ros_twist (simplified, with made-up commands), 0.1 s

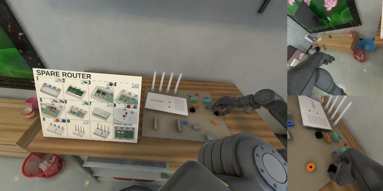R 130 -665 27, 0 0 -100, 99 -10 0, 8, tips 15 31 124, 15 65 125, 7 44 66, -9 40 59, -21 40 53. L 296 417 327, 0 0 -100, -98 -17 0, 96, tips 15 12 123, 21 -106 124, 4 -106 125, -13 -107 122, -28 -104 102. Base. Head -39 40. Camera 107 -54 533, 52 -48 -70, -63 -77 7

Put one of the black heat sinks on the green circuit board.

right_twist: {linear: {x: 0.008, y: 0.006, z: 0.079}, angular: {x: 0.00, y: 0.00, z: 0.00}}
right_gripper: {position: 0.000}
right_thumb: {thumb_x: 0.000, thumb_y: 0.000, thumb_z: 0.000}
right_index: {index_x: 0.000, index_y: 0.000, index_z: 0.000}
right_middle: {middle_x: 0.000, middle_y: 0.000, middle_z: 0.000}
right_ring: {ring_x: 0.000, ring_y: 0.000, ring_z: 0.000}
right_little: {little_x: 0.000, little_y: 0.000, little_z: 0.000}
left_twist: {linear: {x: 0.002, y: -0.003, z: 0.000}, angular: {x: 0.00, y: 0.00, z: 0.00}}
left_gripper: {position: 0.096}
left_thumb: {thumb_x: 0.000, thumb_y: 0.000, thumb_z: 0.000}
left_index: {index_x: 0.000, index_y: 0.000, index_z: 0.000}
left_middle: {middle_x: 0.000, middle_y: 0.000, middle_z: 0.000}
left_ring: {ring_x: 0.000, ring_y: 0.000, ring_z: 0.000}
left_little: {little_x: 0.000, little_y: 0.000, little_z: 0.000}
cmd_vel: {linear: {x: 0.000, y: 0.000}, angular: {z: 0.00}}
head: {pan: 0.00, tilt: 0.00}
